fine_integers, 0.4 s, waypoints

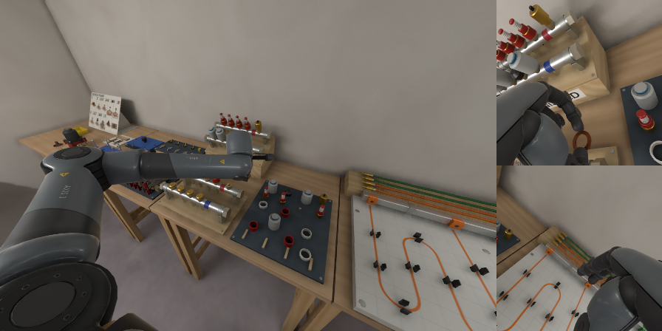R 401 -365 403, -1 0 -100, 100 0 -1, 96, tips 17 -13 122, 29 106 123, 6 107 125, -18 107 121. L 608 231 159, 0 0 -100, -94 -35 0, 10, tips 16 -27 109, 25 -62 109, 6 -45 64, -14 -43 56. Base. Head 22 36. Camera 132 33 578, 75 30 -58, 37 -93 0
40136,-36466,40325,-22188,-22180,82,9600,1686,-1271,12193,2906,10598,12349,560,10701,12461,-1797,10680,12108,60793,23136,15879,25796,-17877,-47,989,1636,-2712,10854,2534,-6227,10913,560,-4476,6403,-1354,-4255,5600,0,0,0,3840,6210

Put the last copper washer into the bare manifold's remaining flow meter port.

40105,-36478,40335,-22197,-22186,89,9600,1682,-1266,12195,2905,10593,12351,560,10697,12462,-1797,10676,12109,61122,38438,17104,24032,-20164,-77,0,1992,-4226,10211,2441,-4887,10181,560,-4478,6393,-1338,-4212,5622,-4,0,0,3837,6215
